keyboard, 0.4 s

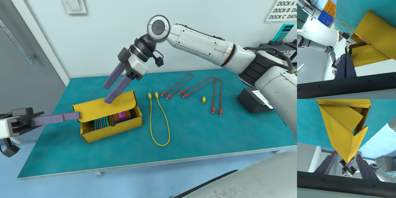R -143 293 316, -67 69 -26, 31 -6 -95, 70. L -242 332 244, 96 11 28, -28 66 70, 2. Base. Head -20 46. Camera 485, 0 72 69, 100 0 0

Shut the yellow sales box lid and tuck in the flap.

R> a12 f33 s9 i1 q1 j1 L> x1
